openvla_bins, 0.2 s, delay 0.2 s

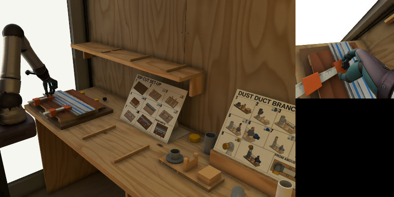R -668 -34 2015, 1 94 35, 16 -35 92, 44, tips 15 17 125, 23 76 126, 6 77 126, -10 40 66, -22 39 59. Base. Camera 811, -1 -93 -37

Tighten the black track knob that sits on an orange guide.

129 128 128 128 84 110 118 128 128 128 128 128 128 128 128 128 128 128 128 128 128 128 128 128 128
